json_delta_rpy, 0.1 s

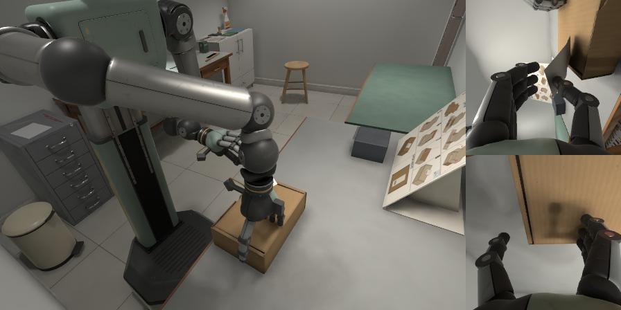R 620 -74 875, 1 -6 -100, -6 100 -6, 118, tips 0 -68 145, 23 67 147, 0 67 147, -23 67 146. L 462 105 940, 98 8 -16, -17 16 -97, 23, tips 0 24 144, 23 -15 146, 0 -17 146, -23 -16 147. Base. Camera 845 -384 1388, -55 60 -58, 78 62 -9

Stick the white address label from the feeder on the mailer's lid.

{"right": {"grip": 0.94}, "left": {"position": {"x": -1.4, "y": 17.4, "z": 3.8}, "grip": 0.16, "thumb": {"thumb_x": 0.0, "thumb_y": -1.0, "thumb_z": 0.0}}}
